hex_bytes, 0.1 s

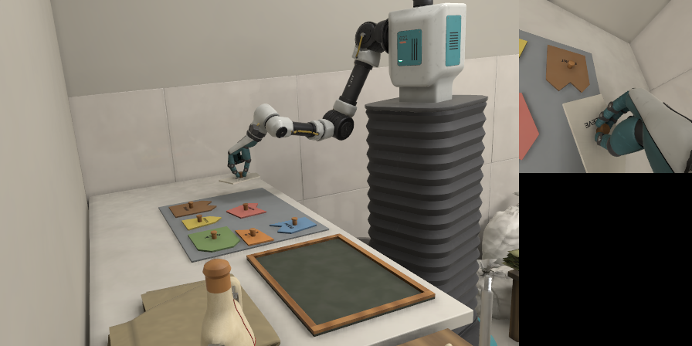R -97 386 1527, -1 100 0, -97 -1 23, 7, tips 15 34 125, 24 55 126, 6 58 125, -10 41 61, -22 40 55. Base. Camera 483, -2 25 97, 100 8 0

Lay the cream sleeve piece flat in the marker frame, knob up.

82C7BC7F88017FD709FFF800800800800800800800800800800800800800800800800800800
